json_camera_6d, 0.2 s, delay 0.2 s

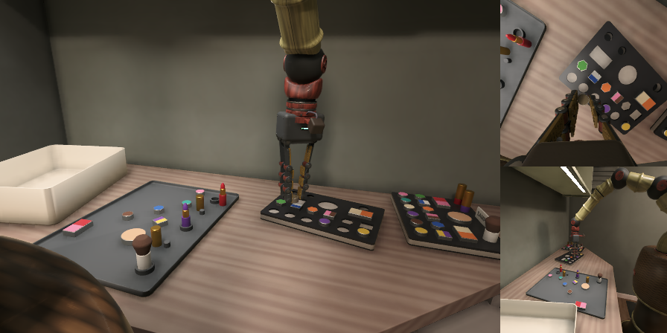R 102 56 683, -3 95 31, 96 -5 26, 24. Base. Camera 350, 2 -95 -31
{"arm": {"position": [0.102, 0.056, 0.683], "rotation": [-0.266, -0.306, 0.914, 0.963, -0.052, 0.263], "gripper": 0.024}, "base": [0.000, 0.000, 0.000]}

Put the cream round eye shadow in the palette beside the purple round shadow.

{"arm": {"position": [0.135, 0.087, 0.683], "rotation": [-0.266, -0.304, 0.915, 0.964, -0.061, 0.259], "gripper": 0.016}, "base": [0.000, 0.000, 0.000]}
